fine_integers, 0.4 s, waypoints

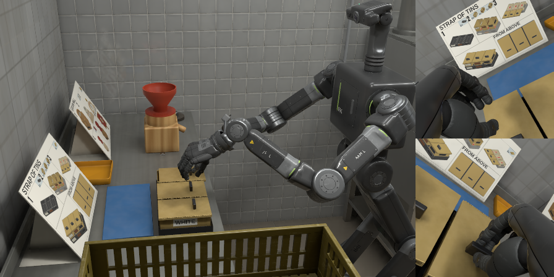R 630 -77 110, 34 0 -94, 94 -3 34, 6, tips 16 36 124, 21 56 126, 5 57 125, -12 50 121, -27 52 109. L 647 161 223, 19 -19 -96, -98 -2 -19, 22, tips 15 -28 125, 21 -65 125, 4 -65 125, -13 -66 121, -27 -68 109. Base. Camera 760 1405 900, -12 -91 -41, -99 13 1
63024,-7672,11035,20623,20044,3557,590,1559,3583,12396,2113,5599,12612,451,5747,12520,-1242,5040,12132,-2718,5244,10869,64665,16083,22338,22060,-21923,4295,2235,1525,-2791,12474,2100,-6522,12537,429,-6530,12505,-1251,-6579,12149,-2721,-6759,10941,0,0,0

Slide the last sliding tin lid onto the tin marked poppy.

64478,-7761,11053,20602,20003,3617,0,1771,4980,11913,2017,4556,12267,466,5274,12321,-1242,5035,12133,-2722,5239,10870,64592,16068,22394,22054,-21922,4299,2238,1522,-2803,12474,2092,-6465,12545,431,-6465,12503,-1249,-6585,12146,-2711,-6756,10943,0,0,1
